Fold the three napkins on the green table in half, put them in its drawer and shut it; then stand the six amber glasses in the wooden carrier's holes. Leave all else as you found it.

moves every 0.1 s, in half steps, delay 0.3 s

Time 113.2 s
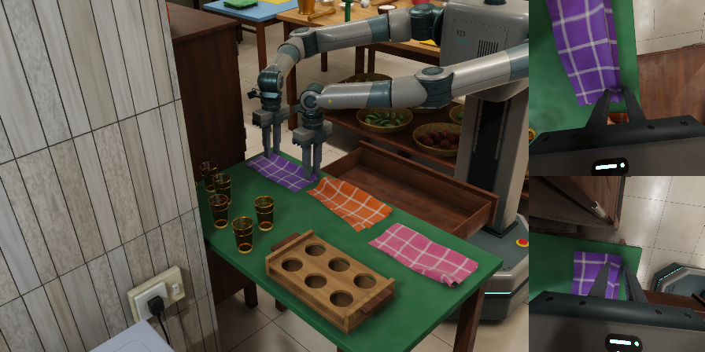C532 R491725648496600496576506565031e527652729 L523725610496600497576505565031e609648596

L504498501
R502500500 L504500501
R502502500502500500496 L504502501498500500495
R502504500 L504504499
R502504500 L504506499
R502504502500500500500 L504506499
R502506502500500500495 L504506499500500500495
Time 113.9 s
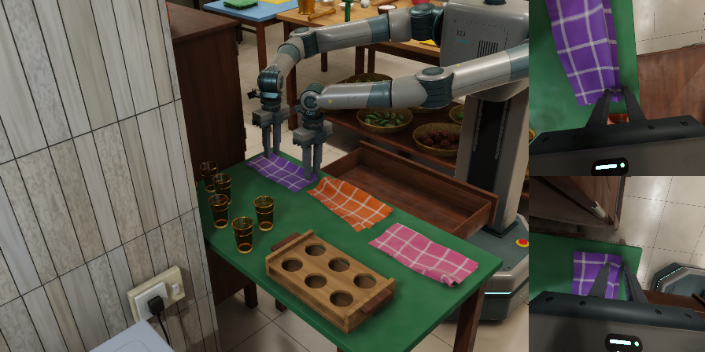C532 R491725648496600497576505565027e527652728 L523725610496600496576505565026e609648596

hold
R502504502500500500493 L502504498500500500494
hold
R502504500
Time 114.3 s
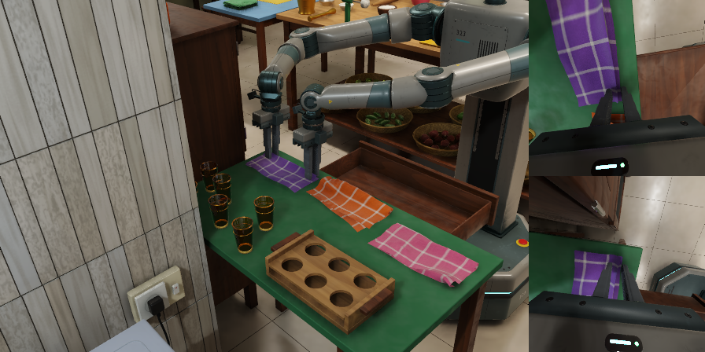C532 R491725648496600497576505565022e527652728 L523725610496600496576505565021e609648597

hold
R502506500500500500494 L504504499500500500494
hold
R502504500
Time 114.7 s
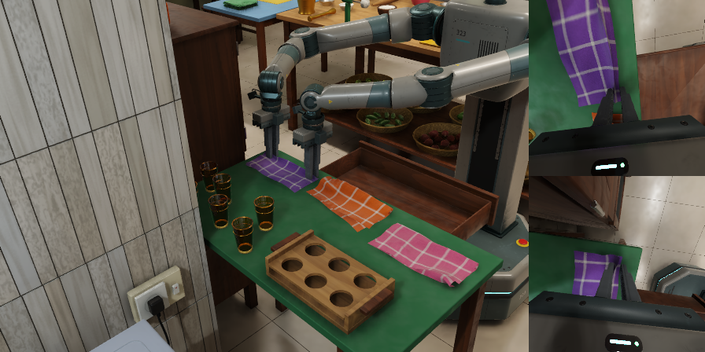C532 R491725648496600497576505565016e527652728 L523725610496600496576505565016e609648597

L502502498
R502504500500500500494 L502502498500500500493
L502502498500500500493
R500504500500500500494 L504504498
R500504500500500500495
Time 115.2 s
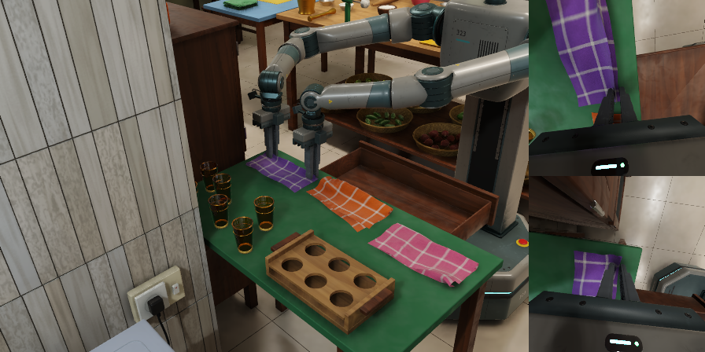C532 R491725648496600497576506565011e527652728 L523725611496600496576505565008e609648597

R500504500500500500495
R500504500500500500495
R500504500500500500495
hold
hold
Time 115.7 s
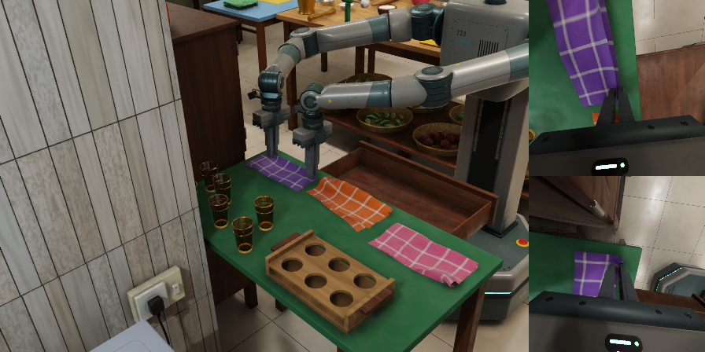C532 R491725648496600496576505565010e527652728 L523725611496600496576505565008e609648597

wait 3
R500492500 L504494498
R500480502 L504482499
R502462504 L506462501500500502500
R507448505 L508444503
R511434507502500500500 L513432504500500502495
R515424508 L517426508
R519422510 L524424511
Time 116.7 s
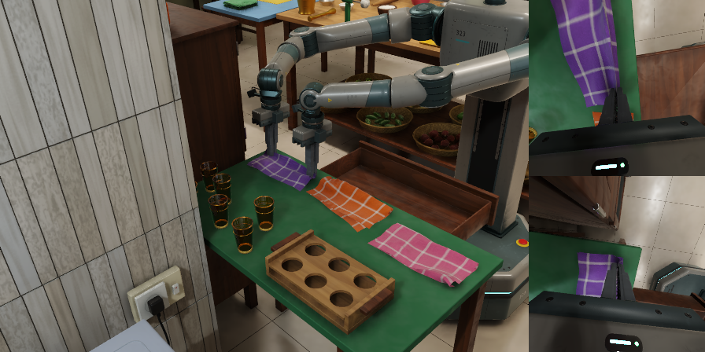C532 R491723648496600496576505565002e527651729 L523722611496600496576505565003e609646595

R526424511 L528426513
R534426512e499482508 L534428512e510456470
R540430513e500472516 L540430513
R548438512 L550438512
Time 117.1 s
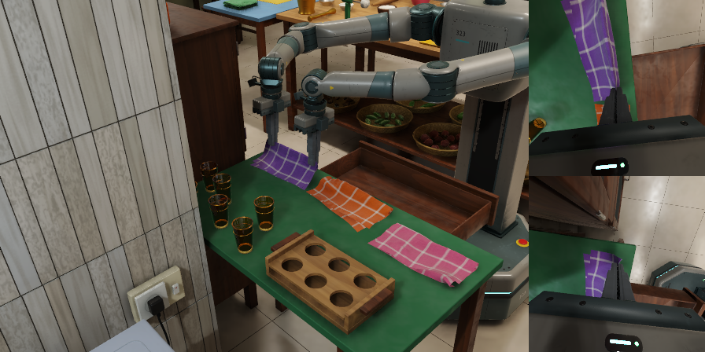C532 R493711649496600497576505565002e526646731 L525711612495600496576506565002e611640590

R556450509 L560450511502500498500
R566466500502500498500 L568466499504500498500
R571482489 L573484487
R574494477504500498500 L575496474503500496500
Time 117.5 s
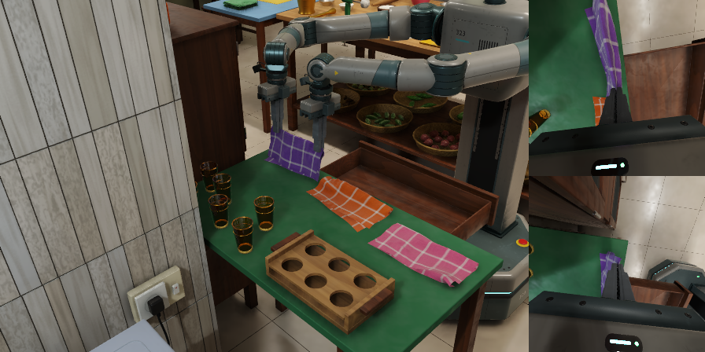C532 R500700651496600497576505565002e527641734 L532700614495600496576506565002e614633583

R572500467 L574500466503500496500
R572502461503500496500 L572502463503500496500e542502436
R569502459 L569504459
R567504455 L567504455503500496500
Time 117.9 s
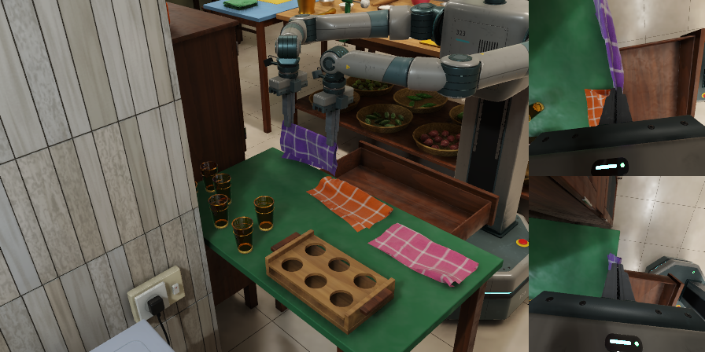C532 R511698648497600498576504565002e526641733 L543698611496600498576504565002e620632571

R565506453501500496500 L565506453
R560514450 L560514450503500496500
R552522449502500498500 L554522449
R545536454502500498500 L544536452
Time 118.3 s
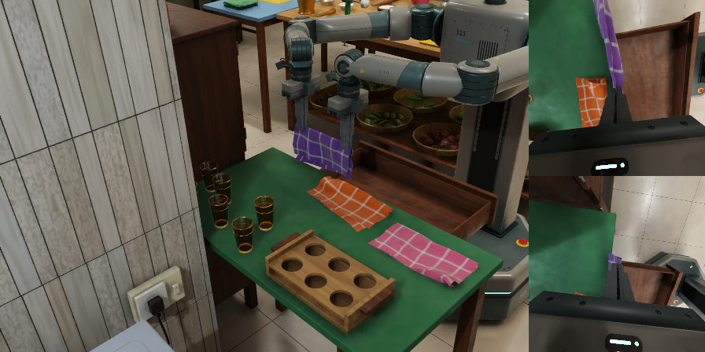C532 R521699642499600499576501565002e526642726 L553699604498600499576502565002e628633561

R535548459 L537548457
R528560466 L530560464
R525566471 L525568471e524540479
R521570475 L521570473e516540486
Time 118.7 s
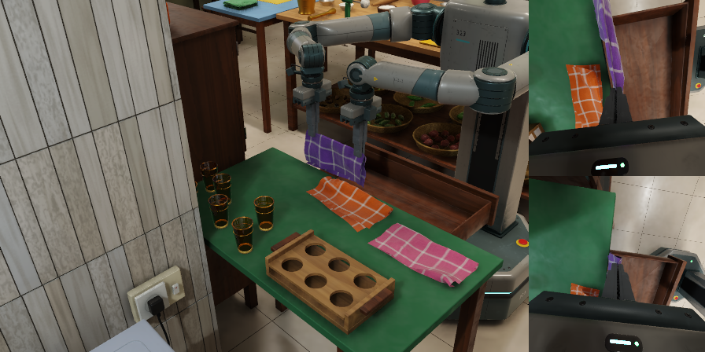C532 R528704634500600501576500565002e526645718 L560704596499600500576500565002e634636553

R517570478 L518572480e517542488
R516574484 L516574482e511542493
R513574488 L513574488
R511574495497500504500e505534495 L511574495498500502500
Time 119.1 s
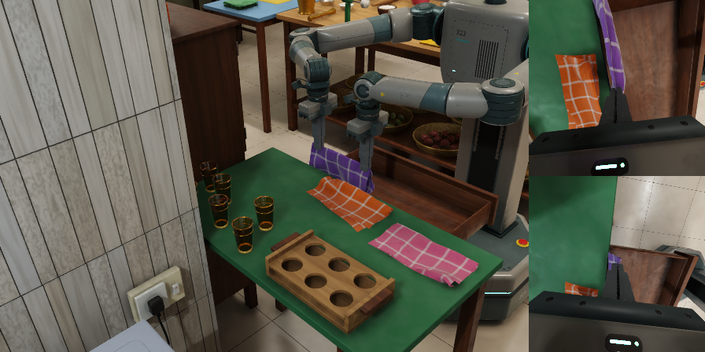C532 R531714630501600501576499565002e526650714 L563714593500600500576500565002e638642550

R512574500495500507500 L512574500495500507500
R515572508491500509500 L515574508493500509500
R520570514491500511500 L520570514491500511500
R525566521489500511500 L525566521489498511500
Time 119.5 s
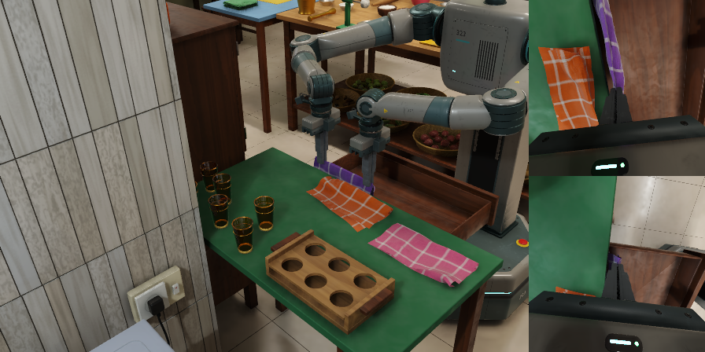C532 R533726628500600500576500565002e527656713 L565726591499600500576501565002e639649549

R530562526488500514500 L529562525488498514500
R536556530488500514500 L536556530488500514500
R540550533488500516500 L540550533488500516500
R545542539488500516500 L545542537488500516500
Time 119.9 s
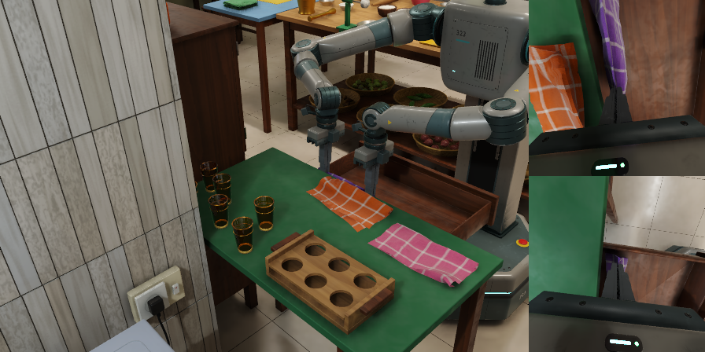C532 R536737630494600495576508565002e528662718 L568737593493600495576508565002e641655549

R549536540486500516500 L549536540488500516500e506528503
R552530542486500516500 L552532542486500516500e503526506
R552528542486500516500 L550530542486500516500
R545528537486500516500 L545532539486500516500
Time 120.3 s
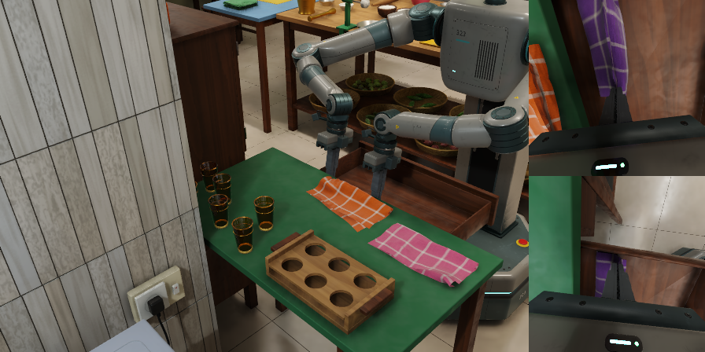C532 R542745636486598489575518564002e530667725 L574745598485598488574519564002e643661549

R536530530488500514500 L536530532488500514500
R527526521489500511500 L527526523491500511500
R520522516 L520522516493500507500
R513512508497500504500
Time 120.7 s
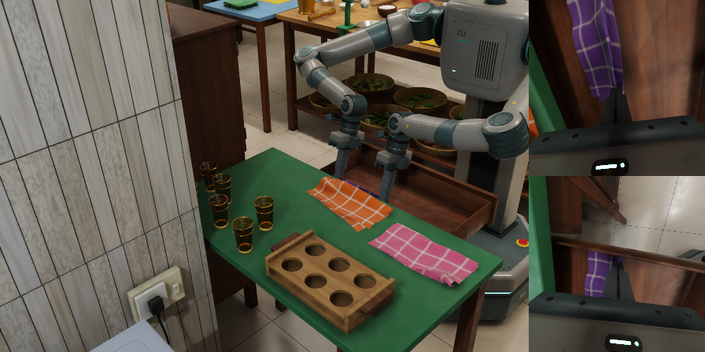C532 R549750642477595481573530562002e532672732 L581751604477595480572530562002e643665550

L506506503498500502500
hold
hold
hold
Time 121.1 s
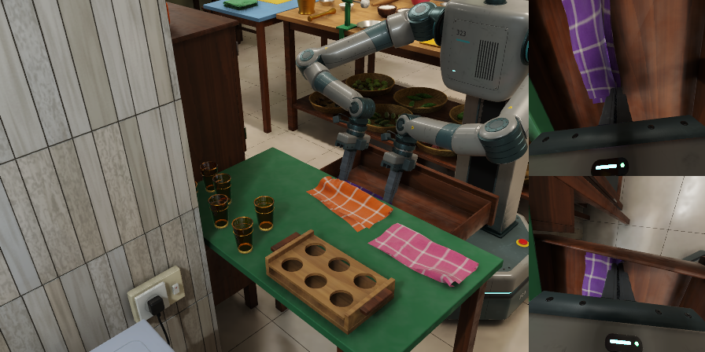C532 R552754644473594477571535561002e533675734 L584754607473594477571535561002e643668552

hold
hold
R500500500
hold
hold
R500500502
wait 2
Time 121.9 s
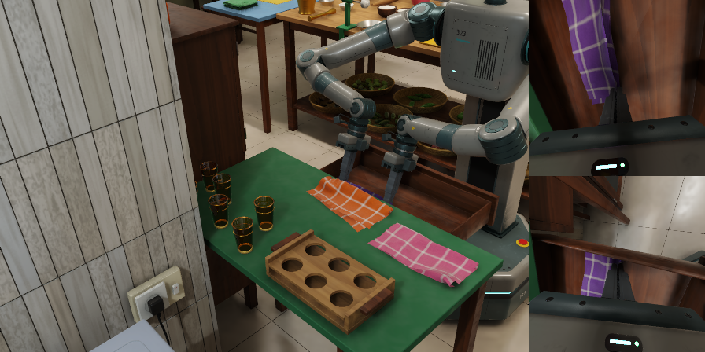C532 R552754644473594477571535561002e534676734 L584754607473593477571535561002e643668551

R500498500500500500511 L502500500500500500511
hold
R502496500
hold
R504498501500500500513 L502498500500500500513
R504496499 L502496500
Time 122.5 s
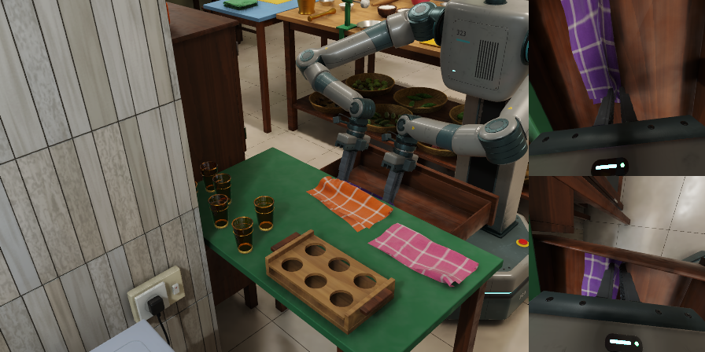C532 R551754644473594477571535561013e534675735 L584754607473593477571536561013e643668551

R506496503 L507496505500500500500
R506490503 L509490505
R506478503 L509478505
R506462501 L506464503
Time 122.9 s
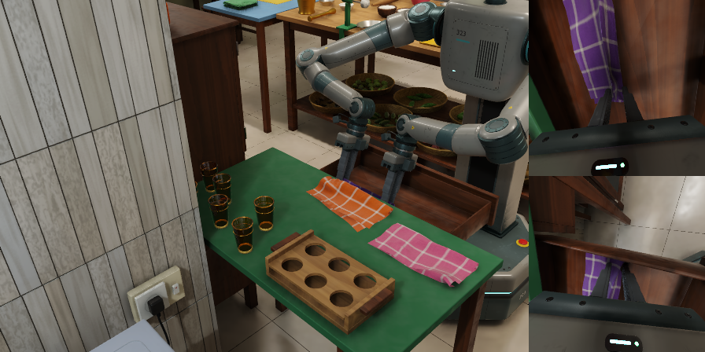C532 R551753644473593477571536560025e533675735 L583753606473593477571536561025e643668551

R506450503 L506452503
R509440505 L507442505
R509446505e490470497 L507444505
R506464503
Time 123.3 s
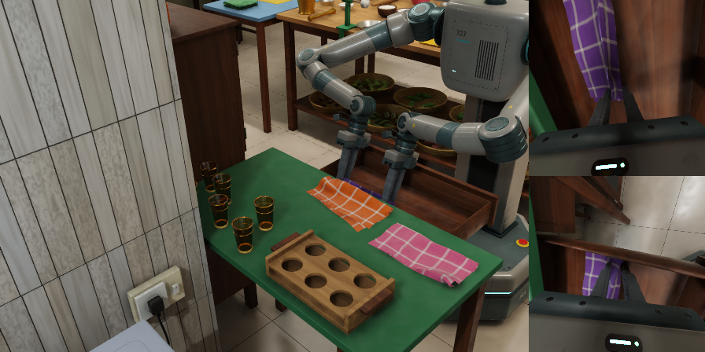C532 R552750645473594477571535561026e533673735 L584750607473593477571536561026e643666551

hold
hold
L502496500
hold
